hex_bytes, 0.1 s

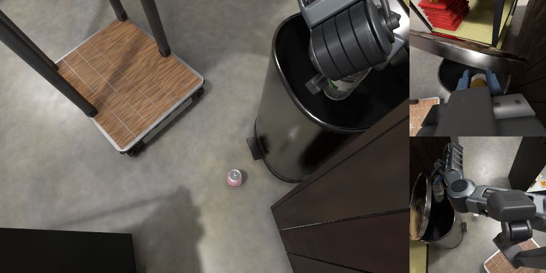R 275 378 339, 57 60 56, 71 -1 -71, 36. Camera 1217, -9 92 38, 100 10 0

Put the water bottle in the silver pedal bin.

7707D18447D08DB810B1B
